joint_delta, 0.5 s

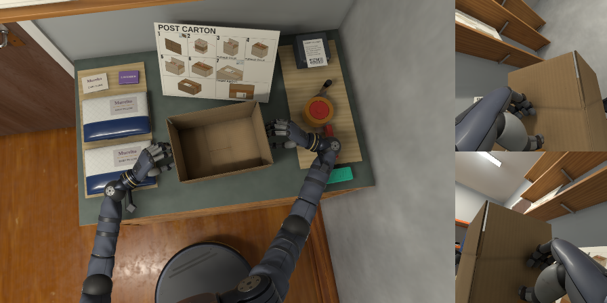R joints 17 37 41 56 117 -102 -59, 464 -488 951, 35 86 -37, 54 14 83, 37, tips 15 19 125, 20 67 123, 4 75 126, -13 76 121, -27 78 109. L joints 35 1 -38 68 122 -45 -67, 545 -172 948, -9 -92 -37, -42 38 -83, 37, tips 15 -19 125, 20 -66 124, 4 -76 126, -13 -76 122, -28 -78 110. Torso joints 672. Base. Camera 262 -232 2034, 20 -10 -97, -44 -90 0

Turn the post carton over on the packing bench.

R497495491471465477359511t500500500i503521503m500500500r500500500l500500500 L490491503471470467389510t501499501i502478503m500500499l500500500 B500500500
